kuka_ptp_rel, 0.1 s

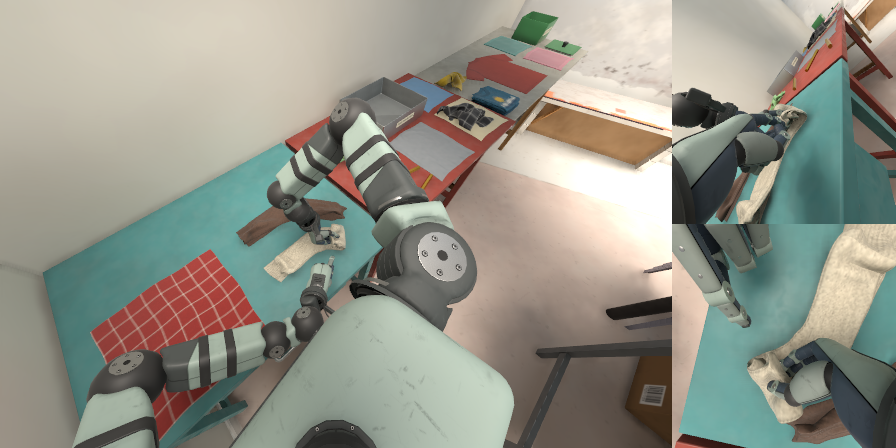R joints 100 39 44 108 70 -1 -76, 316 -333 834, -55 -65 -52, 34 40 -85, 6, tips 12 30 104, 18 47 105, 4 48 104, -10 44 102. L joints 65 -5 54 108 -20 60 -106, 258 -216 839, 20 -32 -93, -46 81 -37, 0, tips 27 -65 80, 25 -92 102, 5 -34 53, -8 -32 49. Torso joints 771. Base. Head -52 58. Camera 97 -57 1489, 32 -42 -85, -79 -62 0

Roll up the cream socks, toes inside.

R: PTP_REL {A1 -0.02, A2 -0.57, A3 -0.29, A4 -0.61, A5 0.21, A6 -0.63, A7 -0.24}
R: GRIP(0.0)
L: PTP_REL {A1 0.00, A2 0.19, A3 0.69, A4 0.12, A5 1.27, A6 -0.32, A7 0.21}
